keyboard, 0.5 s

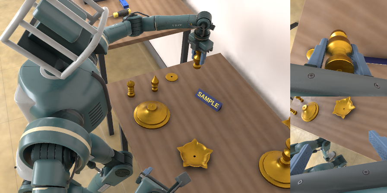R 57 755 394, 25 67 70, 83 23 -52, 110. L 241 928 1116, 0 100 2, 60 1 -80, 42. Base. Camera 1032, 0 73 69, 100 0 0

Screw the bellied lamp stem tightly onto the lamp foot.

L> a5 r46 s108 q32 l1 x10
